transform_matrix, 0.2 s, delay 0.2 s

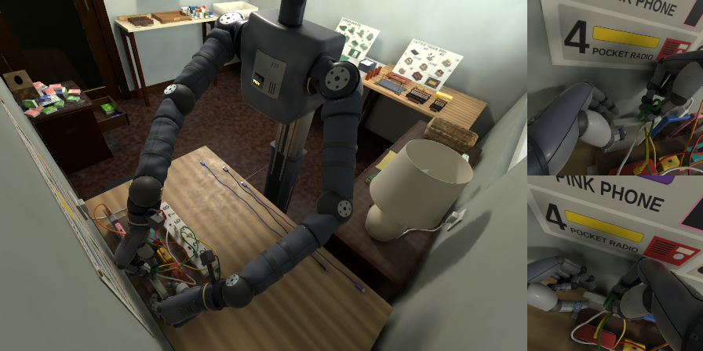R 673 163 188, -11 42 -90, 99 -7 -15, 1, tips 12 31 126, 17 48 125, 6 46 62, -10 43 56, -22 41 51. L 670 213 161, 6 -76 -64, -100 -3 -5, 12, tips 16 -28 124, 16 -66 125, 6 -44 74, -9 -40 66, -21 -39 60. Base. Camera 708 497 856, -56 -42 -72, -69 71 12
right matrix: 0.129 0.986 -0.110 0.673 0.905 -0.072 0.420 0.163 0.406 -0.154 -0.901 0.188; gripper: 0.001; thumb: 0.012 0.031 0.126; index: 0.017 0.048 0.125; middle: 0.006 0.046 0.062; ring: -0.010 0.043 0.056; little: -0.022 0.041 0.051
left matrix: -0.016 -0.998 0.058 0.670 -0.645 -0.035 -0.764 0.213 0.764 -0.050 -0.643 0.161; gripper: 0.012; thumb: 0.016 -0.028 0.124; index: 0.016 -0.066 0.125; middle: 0.006 -0.044 0.074; ring: -0.009 -0.040 0.066; little: -0.021 -0.039 0.060
base: 0.000 0.000 0.000

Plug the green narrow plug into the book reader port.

right matrix: 0.131 0.985 -0.112 0.673 0.906 -0.073 0.416 0.162 0.402 -0.156 -0.902 0.182; gripper: 0.000; thumb: 0.016 0.052 0.120; index: 0.019 0.037 0.120; ring: -0.011 0.043 0.056; little: -0.022 0.042 0.051
left matrix: -0.014 -0.998 0.058 0.671 -0.645 -0.035 -0.763 0.205 0.764 -0.048 -0.644 0.152; gripper: 0.002; thumb: 0.015 -0.034 0.124; index: 0.016 -0.058 0.126; middle: 0.006 -0.044 0.075
